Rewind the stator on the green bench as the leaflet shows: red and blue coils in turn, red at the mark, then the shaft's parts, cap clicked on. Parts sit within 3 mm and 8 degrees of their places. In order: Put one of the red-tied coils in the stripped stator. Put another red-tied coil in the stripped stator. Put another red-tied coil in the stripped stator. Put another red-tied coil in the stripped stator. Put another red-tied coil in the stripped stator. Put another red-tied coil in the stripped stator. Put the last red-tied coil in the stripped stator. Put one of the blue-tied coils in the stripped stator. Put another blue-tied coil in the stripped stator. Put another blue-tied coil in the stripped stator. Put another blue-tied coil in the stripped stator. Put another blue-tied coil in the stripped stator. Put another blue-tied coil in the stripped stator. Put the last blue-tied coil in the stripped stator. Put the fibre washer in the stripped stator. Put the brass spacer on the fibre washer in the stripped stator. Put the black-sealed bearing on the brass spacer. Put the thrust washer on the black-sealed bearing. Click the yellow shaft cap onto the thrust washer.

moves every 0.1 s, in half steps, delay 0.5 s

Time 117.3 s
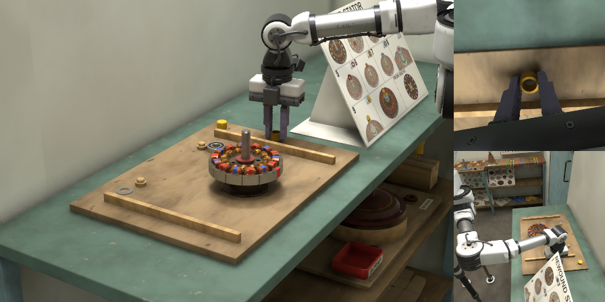C523 R524652631500600500593500463022e612578613

R469442406
R469444406
R469450406498500501500
R471458405
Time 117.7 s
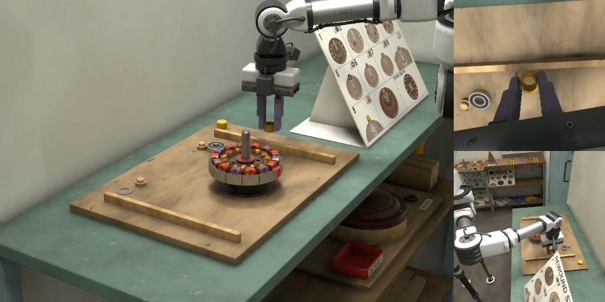C523 R519640615500600500593500463022e609570612

R475468414
R477478425
R483490447
R489502467
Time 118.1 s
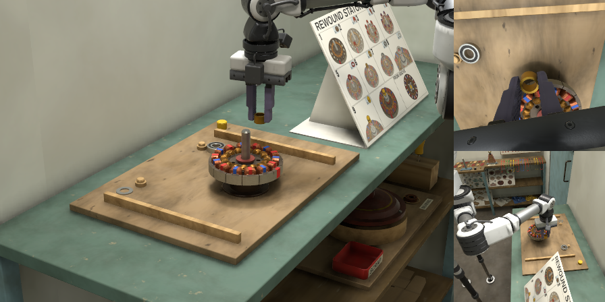C523 R513628596500600500593500463022e601563611

R496506486
hold
R500500500
hold
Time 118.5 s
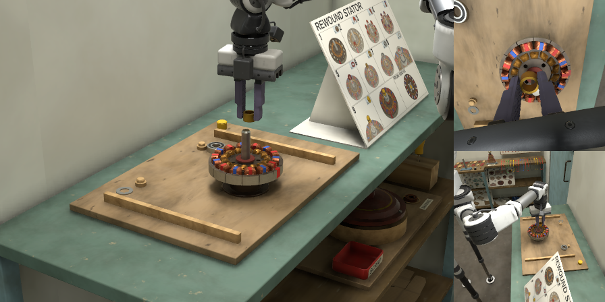C523 R508622580500600500593500463022e593559611

hold
R500504496
R500510493
R500514493
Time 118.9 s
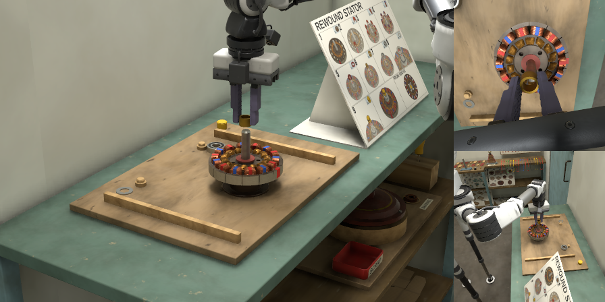C523 R508623577500600500593500463022e592559611

R501518497
R500526500
R501534502
R500538500
R500540500
